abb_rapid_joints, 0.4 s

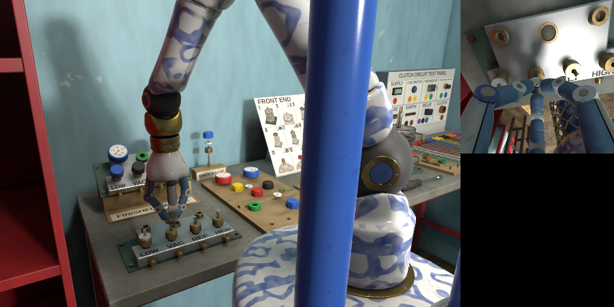R joints -66 24 -30 120 18 40 144, 354 249 75, 0 -1 -100, -49 -87 1, 10, tips 0 -13 145, 12 6 146, -11 6 145. Torso joints 514. Base. Camera -306 328 407, 91 -30 -29, -31 -95 -1
MoveAbsJ [-66.3,24.3,-29.9,120.5,17.8,39.6,144.1], vmax, fine, tool0;
g_MoveTo 10.2;
Set_thumb [0.0,-13.2,145.3];
Set_index [11.7,6.3,145.5];
Set_middle [-11.3,6.2,145.1];
Set_torso [513.5];
Set_base [0.0,0.0,0.0];

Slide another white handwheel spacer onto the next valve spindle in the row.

MoveAbsJ [-65.9,24.9,-29.5,120.7,18.4,38.8,143.6], vmax, fine, tool0;
g_MoveTo 0.0;
Set_thumb [0.0,-7.4,142.3];
Set_index [2.8,1.5,140.8];
Set_middle [-2.4,2.0,140.1];
Set_base [0.2,0.0,0.0];
